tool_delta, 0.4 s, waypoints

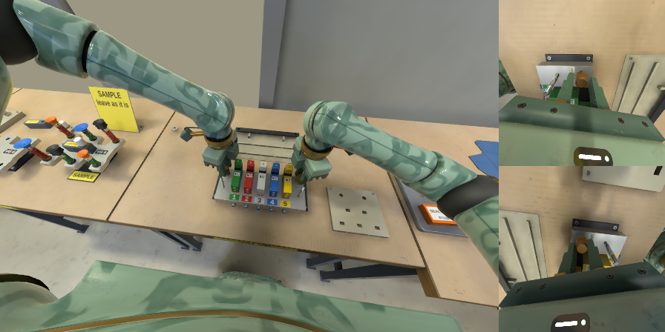R 155 428 262, 0 100 0, 21 0 -98, 21. L -75 429 294, 0 100 0, 35 1 94, 28. Base. Camera 496, 0 82 58, 100 0 0

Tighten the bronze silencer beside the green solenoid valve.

R500501500500500511479 L500500500500500512472 B500500500
